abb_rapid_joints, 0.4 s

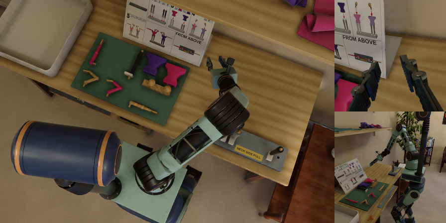R joints 37 36 18 123 106 32 24, 586 -34 185, 66 40 -63, 52 -86 0, 40. Torso joints 379. Base. Camera -40 -79 1481, 25 11 -96, 40 -91 0
MoveAbsJ [36.9,35.7,17.6,123.0,106.1,31.5,24.0], vmax, fine, tool0;
g_MoveTo 40.3;
Set_torso [379.2];
Set_base [0.0,0.0,0.0];

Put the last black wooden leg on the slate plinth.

MoveAbsJ [37.0,35.7,17.6,123.0,106.0,31.6,24.0], vmax, fine, tool0;
Set_base [8.3,29.3,0.0];
